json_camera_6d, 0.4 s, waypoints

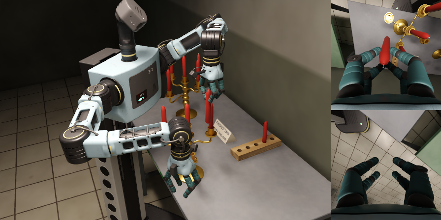R 56 252 1100, 7 86 50, 82 23 -51, 28, tips 19 -22 131, 19 22 131, -19 22 131, -19 -22 131. L 175 -52 1284, 8 86 50, -48 -41 78, 14, tips 19 14 130, 19 -16 131, -19 -5 130, -19 6 130. Base. Camera 1828, -7 -87 -50
{"right": {"position": [0.056, 0.252, 1.100], "rotation": [0.562, -0.445, 0.697, 0.825, 0.235, -0.514], "gripper": 0.028, "thumb": [0.019, -0.022, 0.131], "index": [0.019, 0.022, 0.131], "middle": [-0.019, 0.022, 0.131], "ring": [-0.019, -0.022, 0.131]}, "left": {"position": [0.175, -0.052, 1.284], "rotation": [-0.876, 0.299, -0.378, -0.476, -0.411, 0.778], "gripper": 0.014, "thumb": [0.019, 0.014, 0.130], "index": [0.019, -0.016, 0.131], "middle": [-0.019, -0.005, 0.130], "ring": [-0.019, 0.006, 0.130]}, "base": [0.000, 0.000, 0.000]}

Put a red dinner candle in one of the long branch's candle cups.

{"right": {"position": [0.056, 0.252, 1.100], "rotation": [0.562, -0.445, 0.697, 0.825, 0.234, -0.515], "gripper": 0.028, "thumb": [0.019, -0.022, 0.131], "index": [0.019, 0.022, 0.131], "middle": [-0.019, 0.022, 0.131], "ring": [-0.019, -0.022, 0.131]}, "left": {"position": [0.115, 0.042, 1.306], "rotation": [-0.914, 0.256, -0.316, -0.400, -0.437, 0.805], "gripper": 0.001, "thumb": [0.019, -0.001, 0.124], "index": [0.019, 0.009, 0.119], "middle": [-0.019, 0.016, 0.118], "ring": [-0.019, -0.015, 0.118]}, "base": [0.000, 0.000, 0.000]}
